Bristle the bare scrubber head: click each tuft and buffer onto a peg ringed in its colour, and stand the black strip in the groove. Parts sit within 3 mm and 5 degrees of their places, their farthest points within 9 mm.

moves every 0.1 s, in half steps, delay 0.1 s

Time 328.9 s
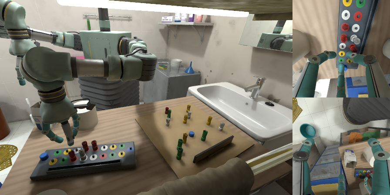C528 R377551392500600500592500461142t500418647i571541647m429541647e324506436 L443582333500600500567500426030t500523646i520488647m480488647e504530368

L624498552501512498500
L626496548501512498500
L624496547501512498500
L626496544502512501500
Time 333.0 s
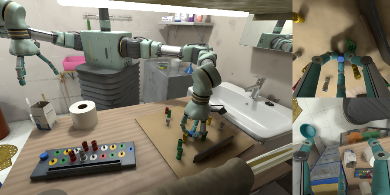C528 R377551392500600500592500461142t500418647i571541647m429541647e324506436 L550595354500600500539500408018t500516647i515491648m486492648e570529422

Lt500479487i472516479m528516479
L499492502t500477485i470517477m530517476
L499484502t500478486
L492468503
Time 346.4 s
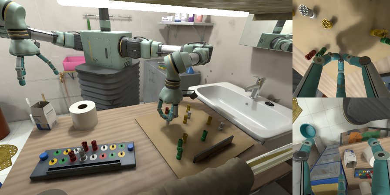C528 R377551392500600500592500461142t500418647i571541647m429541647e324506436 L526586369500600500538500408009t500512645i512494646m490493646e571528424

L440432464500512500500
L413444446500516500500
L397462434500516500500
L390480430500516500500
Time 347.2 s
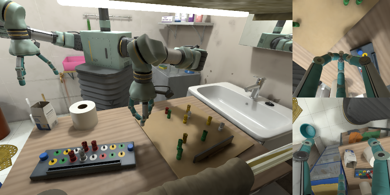C528 R377552392500600500592500461142t500418647i571541647m429541647e324506436 L493575347500600500521500402009t500512645i512494646m490493646e547529390

L386498428499516502500
L386498428499516502500
L386496428498516499500
L396498435498514499500
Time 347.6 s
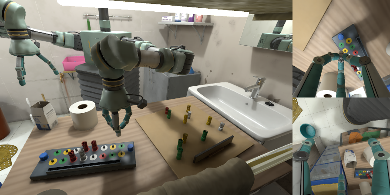C528 R377552392500600500592500461142t500418647i571541647m429541647e324506436 L473575333500600501511501401009t500512645i512494646m490493646e527528376

L409500444498512499500
L433504460
L455506473497504501500
L477506489
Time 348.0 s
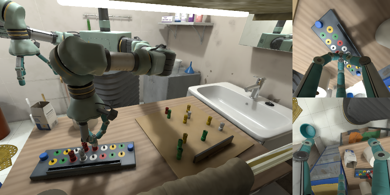C528 R377552392500600500592500461142t500418647i571541647m429541647e324506436 L459576325500600501505501400009t500512645i512494646m490493646e512527370

L491504496
L497500501i470515477
hold
hold
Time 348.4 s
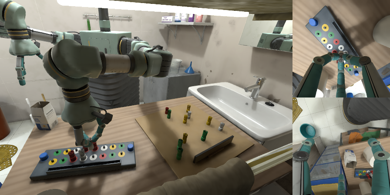C528 R377551392500600500592500461142t500418647i571541647m429541647e324506436 L458577324500600500505500400009t500512645i512493646m490493646e511527370

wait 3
L500504504
L500514504
L501524503
L499528502
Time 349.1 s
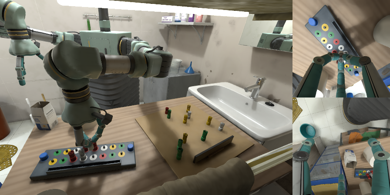C528 R377551392500600500592500461142t500418647i571541647m429541647e324506436 L458579324500600500505500400009t500512645i512493646m490493646e511529370

L499526502
L498522504
L500518504
L501514503
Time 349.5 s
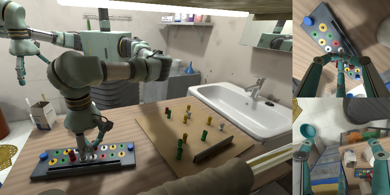C528 R377552392500600500592500461142t500418647i571541647m429541647e324506436 L458584324500600500505500400009t500512645i512493646m490493646e511532370

L501516503
L499518502
L498518504
L498516504
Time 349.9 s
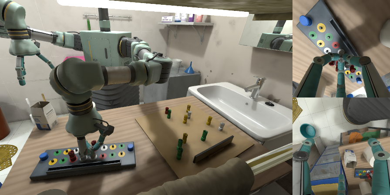C528 R377551392500600500592500461142t500418647i571541647m429541647e324506436 L458588324500600500505500400009t500512645i512493646m490493646e512534370

hold
L501510503
Lt500479487m527518478
hold
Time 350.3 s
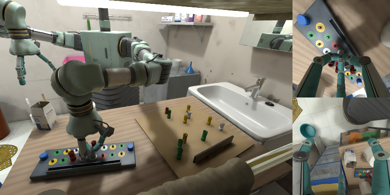C528 R377551392500600500592500461142t500418647i571541647m429541647e324506436 L458588324500600499505499400009t500512645i511493646m490493646e512534370

hold
L501514503
L501520503
L501524503
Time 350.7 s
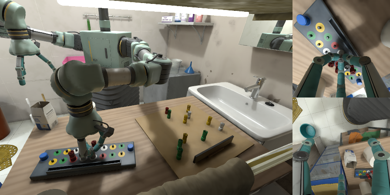C528 R377551392500600500592500461142t500418647i571541647m429541647e324506436 L458588324500600499505499400009t500512645i511493645m490493646e511534370

L500526504t500478486i472516478m528517477
L500528504
hold
L501526503
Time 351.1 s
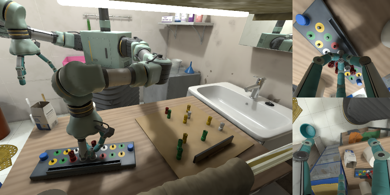C528 R377551393500600500592500461142t500418647i571541647m429541647e324506436 L458588324499600499505499400009t500512645i512494645m490494645e512535370

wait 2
L501524503
L501514503
L501504503
L501498503
L500494504
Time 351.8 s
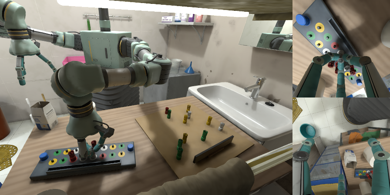C528 R377552392500600500592500461142t500418647i571541647m429541647e324506436 L458588324500600499505500400009t500512645i512494645m490493645e511534370

L500494504
L500494504
hold
hold
Lt500488494i484509491m515509491
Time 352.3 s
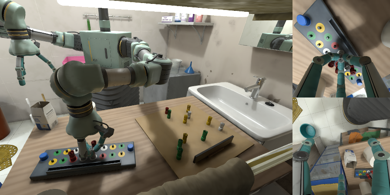C528 R377551392500600500592500461142t500418647i571541647m429541647e324506436 L458588324500600500505500400010t500513645i512493646m490493646e512534370

L498498504t500499500i499500500m501500500
Lt500501500i501499500m499499500
Lt500502499i502499499m498499499
L499492502t500502499
L501482503
L508470511500502500500
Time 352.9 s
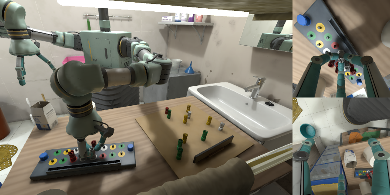C528 R377551392500600500592500461142t500418647i571541647m429541647e324506436 L458587324500600500505500400016t500516645i515492645m487492645e511533370

L524464528500506500500
L547470550500512500500
L570480570500518500500t500501501i501499501m498499501
L586490584500524500500t500504501i503498501m496498501
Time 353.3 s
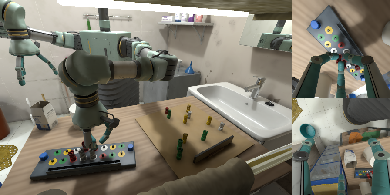C528 R377552392500600500592500461142t500418647i571541647m429541647e324506436 L465582331500600500499500400016t500516645i515492645m487492645e521531373

L593496592500526500500t500504501m495498501
L595498596500526500500i503498501
L595498596503524499500
L595496596503524499500
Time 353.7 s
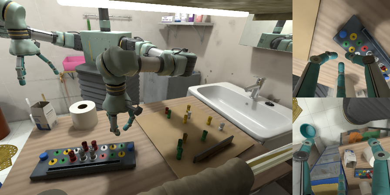C528 R377551392500600500592500461142t500418647i571541647m429541647e324506436 L482582347500600499483499401025t500520646i518490646m482490646e542531385

L595498596503526499500t500501500
L595498596500526500500
L595498596500526500500
L595496596500524500500
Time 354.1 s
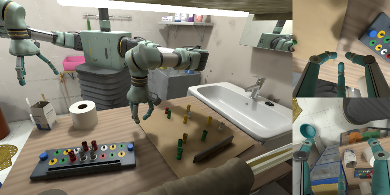C528 R377551392500600500592500461142t500418647i571541647m429541647e324506436 L500582364500600499467499405026t500521646i518490646m482490646e559530403

L595496596503524499500
L594496595503524499500
L594498595501526498500
L588500588500522500500
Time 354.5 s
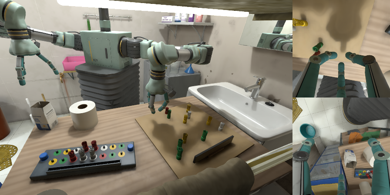C528 R377551392500600500592500461142t500418647i571541647m429541647e324506436 L517582381500600500453500412026t500521646i518490646m482490646e571528426

L577502578500518500500
L558504560500512500500
L537508538
L519508520
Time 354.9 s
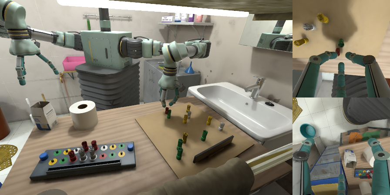C528 R377551392500600500592500461142t500418647i571541647m429541647e324506436 L529583392500600499445499416026t500521646i518490646m482490646e576525445

hold
hold
hold
hold
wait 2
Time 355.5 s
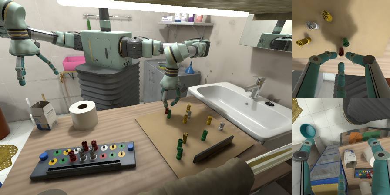C528 R377552392500600500592500461142t500418647i571541647m429541647e324506436 L530584393500600500445500416026t500521646i518490646m482490646e576525446

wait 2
L499502502
L499510502
L499520502
L499528502
L499528502t500496500i496502500m504502500
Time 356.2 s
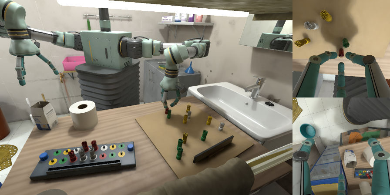C528 R377551392500600500592500461142t500418647i571541647m429541647e324506436 L530587393500600500445500416026t500521646i518490646m482490646e576525446

L499524502
L499514502t500496500i496502500
Lt500496500i496502500m504502500
Lt500496500i496502500m504502500
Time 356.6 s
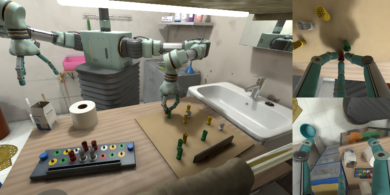C528 R377551392500600500592500461142t500418647i571541647m429541647e324506436 L530591393500600500445500416017t500517646i514492647m486492646e576526446

Lt500496500i496502500m504502500
Lt500499500i498501499m501501499
Lt500491495i487507492m512507492
L498494504t500482489i477513483m523513483
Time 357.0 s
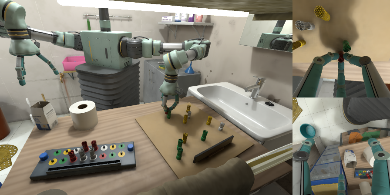C528 R377551392500600500592500461142t500418647i571541647m429541647e324506436 L530591393500600500445500416013t500515647i512493647m487493647e576526446

L498484504t500477485i471517476m529517477
L494466499i472516477m528516478
L489446490i472516478
L473434473500502500500t500479487m527516479
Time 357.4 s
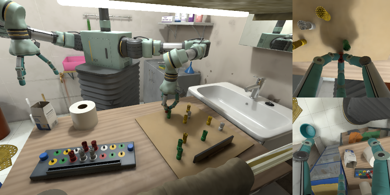C528 R377551392500600500592500461142t500418647i571541647m429541647e324506436 L529588393500600500446500416009t500512645i511494645m489493645e576525445

L452432452m527517479
L432444431
L419462416
L411480409500502500500
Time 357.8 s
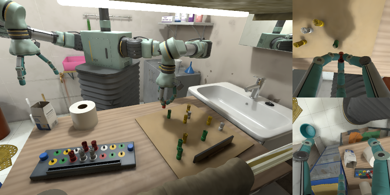C528 R377551392500600500592500461142t500418647i571541647m429541647e324506436 L521577383500600500445500417009t500512645i511494645m489493645e572526427

L407492408
L407496408500502500500e427522368
L408496406e420516378
L408496406e413508388
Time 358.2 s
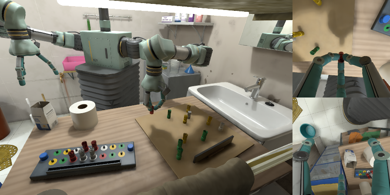C528 R377551392500600500592500461142t500418647i571541647m429541647e324506436 L504576366500600501444500417009t500512645i511494645m489493645e559530403

L408498406
L408496406498502499500
L410496407
L409496408
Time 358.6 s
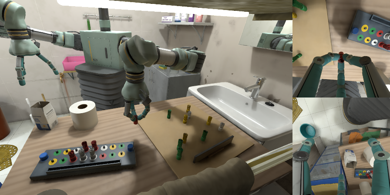C528 R377552392500600500592500461142t500418647i571541647m429541647e324506436 L488576348500600501443501418009t500512645i511494645m489493645e542531386

L409498408
L414500413497502501500
L425502425
L445504444
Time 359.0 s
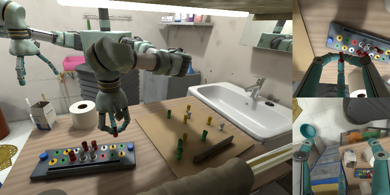C528 R377552392500600500592500461142t500418647i571541647m429541647e324506436 L472576332500600501443501418009t500512645i511494645m489493645e524530374

L464506464
L482506482
hold
hold
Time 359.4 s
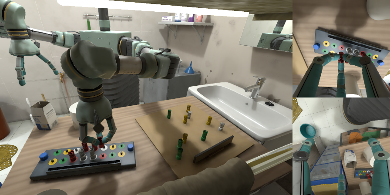C528 R377552392500600500592500461142t500418647i571541647m429541647e324506436 L466578325500600500442500418009t500512645i511494645m489493645e517530372

hold
hold
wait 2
L498506504
L501514503
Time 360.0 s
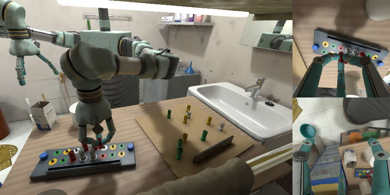C528 R377551392500600500592500461142t500418647i571541647m429541647e324506436 L466578325500600500442500418009t500512645i511494645m489493645e518530372

L501524503
L501526503
L498528504
L498522504
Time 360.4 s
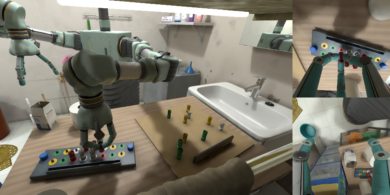C528 R377552392500600500592500461142t500418647i571541647m429541647e324506436 L466583325500600500443500418009t500512645i511494645m489493645e518533372

L499518502
L499514502
L499516502
L498516504
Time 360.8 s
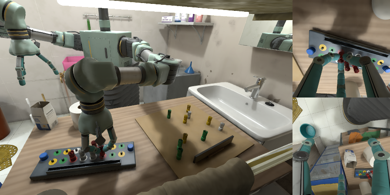C528 R377551392500600500592500461142t500418647i571541647m429541647e324506436 L466587325500600500443500418009t500512645i511494645m489493645e518535372

L498518504
L498516504
hold
L501510503m526517480
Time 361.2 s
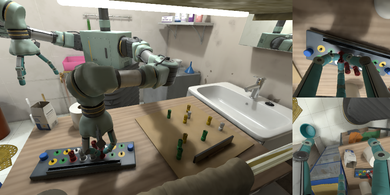C528 R377551392500600500592500461142t500418647i571541647m429541647e324506436 L466589325500600499443499418009t500512645i511494645m489493645e518537372

hold
hold
hold
L501514503
L501520503
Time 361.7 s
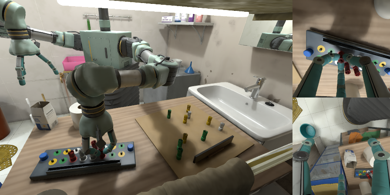C528 R377551392500600500592500461142t500418647i571541647m429541647e324506436 L466589325500600499443499418009t500512645i511494645m489493645e518537372

L501524503
L501526503m527517479
L501528503
hold
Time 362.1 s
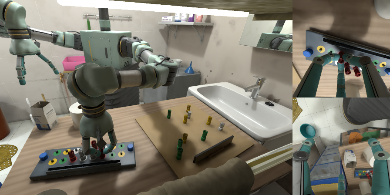C528 R377551393500600500592500461142t500418647i571541647m429541647e324506436 L466590325499600499443498418009t500512644i511494645m490493645e518537372

L501526503
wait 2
L501520503
L501508503
L501500503
L501496503
L501494503
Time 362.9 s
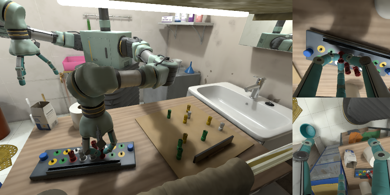C528 R377552392500600500592500461142t500418647i571541647m429541647e324506436 L466589325500600500443500418009t500512645i511493645m489493645e518537372

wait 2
Lt500484491i478513485m522513485
L498496504t500494497i492505496m508505496
L498498504t500501500i501500500m499500500
Lt500502500i501499500m498499500
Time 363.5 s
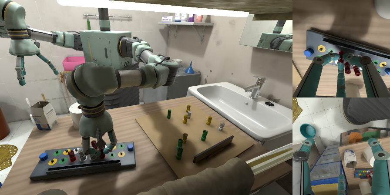C528 R377551392500600500592500461142t500418647i571541647m429541647e324506436 L466589325500600500443500418013t500514645i513493646m488492646e518536372

L499496502t500502499i502499499
L499488502
L503476504m499499500
L515462505500494500500
L537456507500486500500
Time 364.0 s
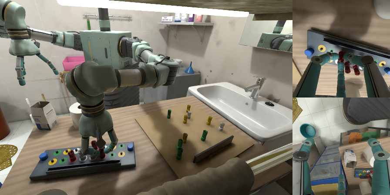C528 R377552392500600500592500461142t500418647i571541647m429541647e324506436 L466587325500600500443500418016t500516644i514492645m486491646e519535373

L568464511500474500500t500501501i501499501m499500500
L596478514500466500500t500506501i505497501m495498500
L615490514500462500500t500506502m495498501
L624496516500462500500t500505501i504497501m495498501
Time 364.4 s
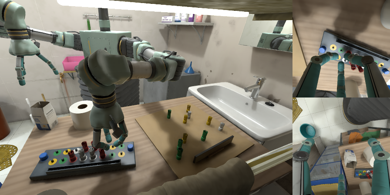C528 R377551392500600500592500461142t500418647i571541647m429541647e324506436 L479582326500600500457500410022t500519645i516491646m484490646e530532378

L625498517500460500500t500503501i503498501
L624498516501460498500
L624496516501460498500
L624496516500462500500
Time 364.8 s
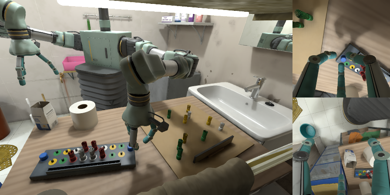C528 R377551392500600500592500461142t500418647i571541647m429541647e324506436 L501582329500600500480500402029t500523646i520488647m480489646e544532387

L625496517500462500500
L624496516500462500500
L624496516500460500500
L624496516500460500500
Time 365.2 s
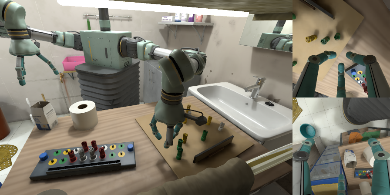C528 R377551392500600500592500461142t500418647i571541647m429541647e324506436 L524582331500600500504500400030t500523647i520488647m480489646e554531397

L624498516501460498500
L624498516501462498500
L624498516501462498500
L621500517498462499500
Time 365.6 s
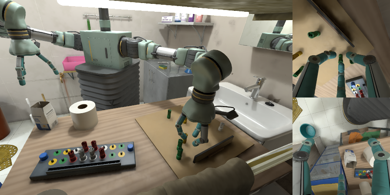C528 R377551392500600500592500461142t500418647i571541647m429541647e324506436 L547582334500600500528501404030t500523647i520488647m480489646e559530404

L607506515498468499500
L587512514498476499500
L556514508500486500500
L530514506
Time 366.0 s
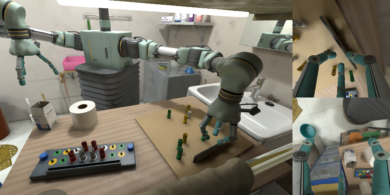C528 R377551392500600500592500461142t500418647i571541647m429541647e324506436 L565584336499600500546500411030t500523647i520488647m480489646e561530407

L512510504
hold
hold
hold
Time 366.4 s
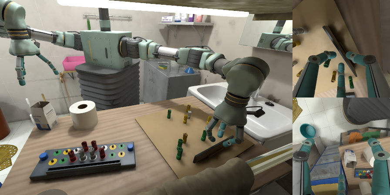C528 R377552392500600500592500461142t500418647i571541647m429541647e324506436 L568586336499600500547500412030t500523647i520488647m480489646e561531407

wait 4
L493500501
L484506497
L480516495
L480524495
